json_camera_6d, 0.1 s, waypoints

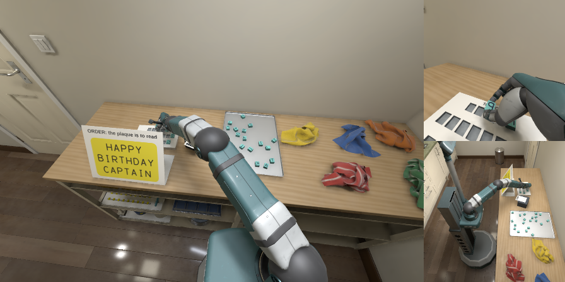R -309 -89 965, -61 43 67, 4 -82 57, 10, tips 15 29 124, 16 63 126, 6 44 63. Base. Camera 747, 0 -64 -77
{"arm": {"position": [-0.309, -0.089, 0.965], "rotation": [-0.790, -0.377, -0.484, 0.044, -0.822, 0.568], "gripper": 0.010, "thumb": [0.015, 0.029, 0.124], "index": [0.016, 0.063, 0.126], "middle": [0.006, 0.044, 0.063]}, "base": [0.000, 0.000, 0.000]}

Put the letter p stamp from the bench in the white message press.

{"arm": {"position": [-0.308, -0.086, 0.968], "rotation": [-0.787, -0.377, -0.488, 0.044, -0.824, 0.565], "gripper": 0.000, "thumb": [0.016, 0.040, 0.121], "index": [0.018, 0.051, 0.122], "middle": [0.006, 0.043, 0.064]}, "base": [0.001, 0.000, 0.000]}
